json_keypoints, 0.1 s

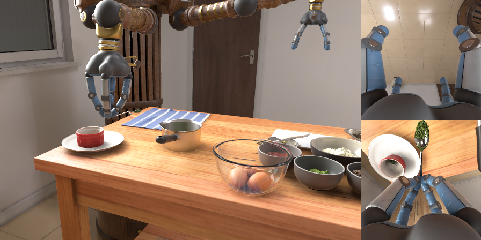R 888 -306 134, 7 -8 -99, 95 -31 9, 0, tips 0 -9 179, 10 1 179, 0 10 180, -10 0 180. L 524 812 303, 0 0 -100, 0 -100 0, 195, tips 0 110 179, 110 0 179, 0 -110 179, -110 0 179. Camera 1791 -438 365, -89 36 -28, 37 93 1
{"right": {"points": [879.6, -296.9, 253.4, 878.9, -303.2, 133.1, 897.8, -309.4, 135.0], "thumb": [0.0, -8.5, 179.3], "index": [10.1, 0.5, 179.4], "middle": [0.1, 9.5, 179.6], "ring": [-10.1, 0.0, 179.7]}, "left": {"points": [524.5, 811.8, 423.3, 524.3, 703.9, 303.5, 524.2, 919.3, 303.0], "thumb": [0.0, 109.8, 178.8], "index": [109.8, 0.0, 178.8], "middle": [0.0, -109.8, 178.8], "ring": [-109.8, 0.0, 178.8]}}

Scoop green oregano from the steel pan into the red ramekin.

{"right": {"points": [865.6, -340.8, 253.6, 864.2, -348.5, 133.5, 883.1, -354.8, 135.3], "thumb": [0.0, 18.4, 160.4], "index": [-27.9, -0.5, 149.5], "middle": [0.1, -28.4, 149.6], "ring": [27.8, 0.1, 149.7]}, "left": {"points": [524.6, 811.6, 423.1, 524.4, 703.7, 303.3, 524.4, 919.1, 303.0], "middle": [0.0, -109.9, 178.8]}}
